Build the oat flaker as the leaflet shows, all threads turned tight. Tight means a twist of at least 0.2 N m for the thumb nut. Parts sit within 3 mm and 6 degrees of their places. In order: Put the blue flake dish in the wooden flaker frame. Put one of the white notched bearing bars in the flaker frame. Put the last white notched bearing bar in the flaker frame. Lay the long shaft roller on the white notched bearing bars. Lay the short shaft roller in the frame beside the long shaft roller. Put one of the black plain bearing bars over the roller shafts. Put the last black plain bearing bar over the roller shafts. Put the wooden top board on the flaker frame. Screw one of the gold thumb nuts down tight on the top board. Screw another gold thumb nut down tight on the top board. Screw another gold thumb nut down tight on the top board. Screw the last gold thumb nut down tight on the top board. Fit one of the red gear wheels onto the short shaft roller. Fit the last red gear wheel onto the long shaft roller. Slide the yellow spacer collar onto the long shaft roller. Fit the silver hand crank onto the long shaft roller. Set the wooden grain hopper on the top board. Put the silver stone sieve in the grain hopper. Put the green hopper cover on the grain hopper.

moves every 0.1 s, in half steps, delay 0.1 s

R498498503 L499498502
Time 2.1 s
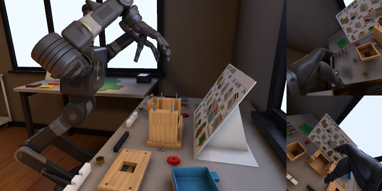C516 R506521431500600500600500495096t515488623i521606624m504606625r487607622l472604602e440513379 L504530517500600500400500505096t515512623i521394624m504394625r487393622l472396602e492486597

B500497498
B501489494
R498498499 B501477489
B502465483
B502456478
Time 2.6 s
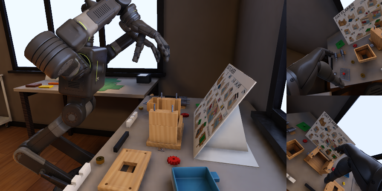C516 R504520421500600500600500492096t515488623i521606624m504606625r487607622l472604602e436513370 L504530507500600499400500508096t515512623i521394624m504394625r487393622l472396602e495486586

B502449474
B502444472
L496498502 B502443471
B502443470
B502445471
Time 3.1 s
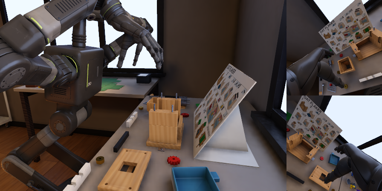C516 R492521381500600500598500482096t515488623i521606624m504606625r487607622l472604602e419513339 L501530467500600500402500518096t515512623i521394624m504394625r487393622l472396602e501486547

B502450474
B502457479
B502466483
B501477488
B500488494
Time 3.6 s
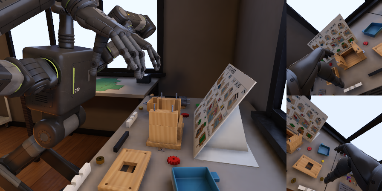C516 R481521353500600501597500474096t515488623i521606624m504606625r487607622l472604602e406512318 L497530438500600500403500526096t515512623i521394624m504394625r487393622l472396602e502487520

hold
hold
hold
hold
hold
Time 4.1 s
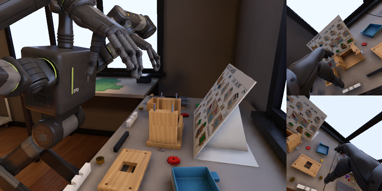C516 R481520354500600500597500474096t515488623i521606624m504606625r487607622l472604602e405512317 L497530439500600500403500526096t515512623i521394624m504394625r487393622l472396602e502486519

hold
hold
hold
R498494503 L498496503
R496482502e513504499 L496484502e512510489
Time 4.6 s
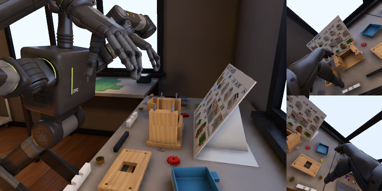C516 R481520353500600500597500474096t515488623i521606624m504606625r487607622l472604602e405512317 L497530438500600500403500526096t515512623i521394624m504394625r487393622l472396602e502486518

R495464504e524500497 L494464501499500497500e519512484
R498452503e529492500 L496452502e517508483
R498456503e530490502 L498456503500500500500e514508483
R501464503e525492503 L501466503e513510485
R503482502e522504503 L504482501e514522483
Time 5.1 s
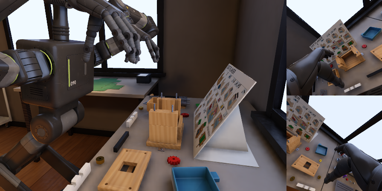C516 R480510353500600500597500474096t515488623i521606624m504606625r487607622l472604602e412511317 L496520438501600500403501526096t515512623i521394624m504394625r487393622l472396602e506489514

Re516512501 Le511522488
R502502501 L502502501
L501498503500500500500
L498496503
hold
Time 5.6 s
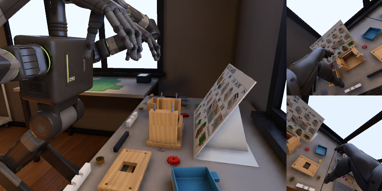C516 R481510353500600500597500474096t515488623i521606624m504606625r487607622l472604602e414512317 L497520438500600500403500526096t515512623i521394624m504394625r487393622l472396602e507492513

hold
Rr500497501
Ri501500500m501500500r500476499l501488505
Ri502500500m502500500r501442481l504457504
Rr502440455l507437481
Ri502500500r503461449l506450456
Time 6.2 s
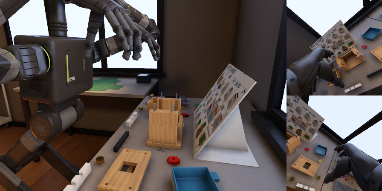C516 R481510353500600500597500474096t515488623i522605624m505606625r487563614l474575609e414512317 L497520438500600500403500526096t515512623i521394624m504394625r487393622l472396602e507491513

Rr502489464l503477458
Rl500498475
Rl500500494
Rr500500498l501500498
R499498504503500499500l501500498
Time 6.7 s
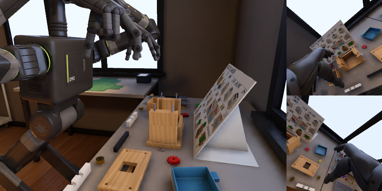C516 R481510353500600500597500474096t515488623i524605624m506606625r490540567l478538562e414512317 L497520438500600500403500526096t515512623i521394624m504394625r487393622l472396602e507491513

R500500510506500502500l500501497
R503504517510502502500l500501498
R506506523518504503500
R508508530524504504500e498502499
R508508537531506507500e498500499
